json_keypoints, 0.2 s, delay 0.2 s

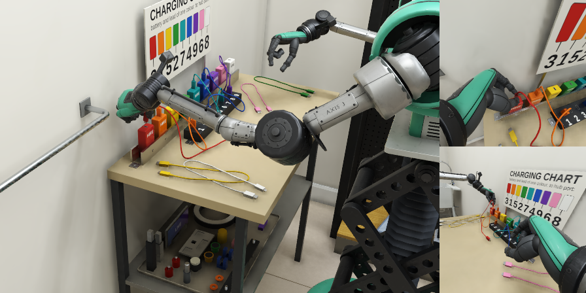R 455 -299 162, 6 63 -78, 78 45 42, 14, tips 15 26 125, 15 67 125, 7 44 74, -9 40 66, -22 39 59. L 675 133 130, 1 -61 -79, -100 1 -2, 1, tips 15 -35 124, 17 -58 126, 6 -45 62, -10 -44 56, -22 -42 51. Base. Camera 17 1188 744, 33 -80 -50, -91 -40 4
{"right": {"points": [447.9, -374.3, 255.7, 441.4, -306.8, 155.2, 468.2, -291.3, 169.7], "thumb": [15.0, 26.2, 124.8], "index": [14.9, 66.9, 125.1], "middle": [6.6, 43.9, 73.9], "ring": [-9.5, 39.9, 66.0], "little": [-21.6, 38.8, 59.1]}, "left": {"points": [673.3, 206.6, 224.3, 664.1, 133.0, 129.4, 685.4, 132.7, 129.9], "thumb": [14.9, -34.9, 124.5], "index": [17.3, -57.6, 126.1], "middle": [6.3, -44.9, 62.4], "ring": [-10.3, -43.6, 55.6], "little": [-22.0, -41.6, 51.0]}, "base": [0.0, 0.0, 0.000]}

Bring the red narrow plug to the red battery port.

{"right": {"points": [448.2, -374.3, 255.4, 441.6, -306.8, 155.0, 468.6, -291.3, 169.5], "thumb": [15.4, 26.8, 125.0], "index": [14.4, 67.7, 126.0], "middle": [6.5, 43.5, 73.1], "ring": [-9.5, 39.9, 66.2], "little": [-21.3, 39.2, 58.4]}, "left": {"points": [670.1, 209.2, 217.6, 664.3, 133.4, 124.2, 684.3, 134.6, 124.2], "thumb": [16.8, -47.9, 120.4], "index": [18.7, -43.7, 121.0], "middle": [6.3, -45.0, 62.4], "ring": [-10.7, -43.1, 56.0], "little": [-21.4, -40.8, 51.4]}, "base": [0.0, 0.1, 0.000]}
